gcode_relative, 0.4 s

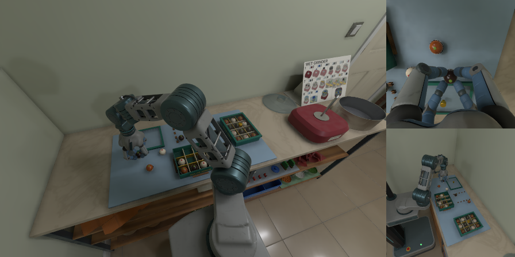R 501 275 77, 0 1 -100, 69 72 1, 27, tips 0 -23 157, 23 0 157, 0 23 158, -23 0 157. Base. Camera 17 141 705, 66 -20 -73, -29 -96 0

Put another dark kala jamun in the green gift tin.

G91 G1 X-27.4 Y-83.5 Z19.0 A0.0 B0.0 C0.0 S12.6
